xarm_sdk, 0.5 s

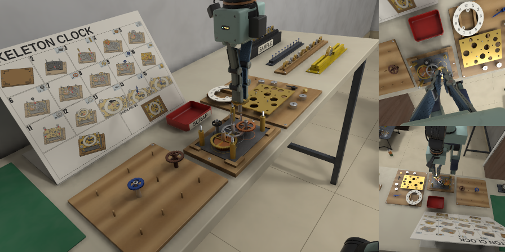R 449 -43 108, 0 1 -100, -1 -100 -1, 8. Base. Camera 130 451 396, 60 -60 -53, -75 -65 -11
arm.set_servo_cartesian([448.6, -42.7, 107.7, -179.6, 0.0, -0.4])
arm.set_gripper_position(47)
base.move(0.0, 0.0, 0.0)

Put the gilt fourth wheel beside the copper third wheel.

arm.set_servo_cartesian([447.8, -44.8, 102.9, -179.9, 0.0, -0.5])
arm.set_gripper_position(32)
